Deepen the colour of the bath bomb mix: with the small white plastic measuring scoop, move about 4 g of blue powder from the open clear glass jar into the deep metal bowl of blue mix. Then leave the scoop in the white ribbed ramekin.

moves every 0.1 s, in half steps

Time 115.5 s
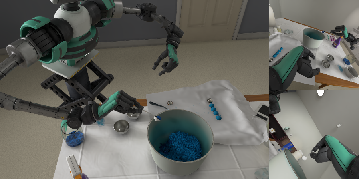C541 R500630374592534482538417540000t515539624i517550625m506545563r490543556l478542551e367607380 L522644448430562464453499588022t515479624i515427626m507457574r490460566l478461560e514621567

R543520515418482524500e542474485
R527524513413478527500e528484492
R520528509414478529500e525480494
R516524506416478528500e527470494
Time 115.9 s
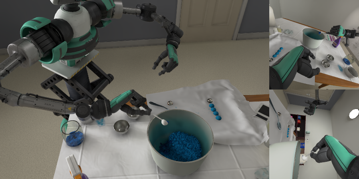C541 R506635376589538473540466585000t515539624i517550625m506545562r490543556l478542551e375602378 L522644448430562464453499588022t515479624i515427626m507457574r490460566l478461560e515622567

R510524505417476527500
R506522501420472527500
R501522497420470530500
R497520495415466531500
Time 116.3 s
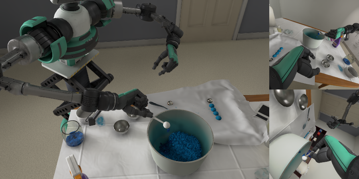C541 R507640377587537468522529593000t515539624i517550625m506545562r490543556l478542551e381592377 L522644448430562464453499588022t515479624i515427626m507457574r490460566l478461560e514621567

R493518493410462534500e534462502
R491514489408460535500e534470502
R492512488415462533500e533482500
R496508491434472526500e527500497
